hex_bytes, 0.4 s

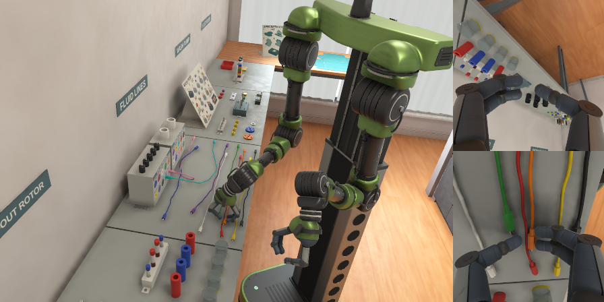R 59 1036 1120, 2 100 -4, 99 -2 -15, 17, tips 0 -18 130, 12 17 130, -12 16 130. L 213 807 723, -46 88 -12, 51 15 -84, 17, tips 0 18 129, 12 -16 130, -12 -16 130. Base. Camera 1895, 4 53 85, 100 -7 0

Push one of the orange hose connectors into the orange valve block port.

7FE9257FB800800800DD0800800800800800800800800800800800800800800800DC2800800800800800800800800800800800800
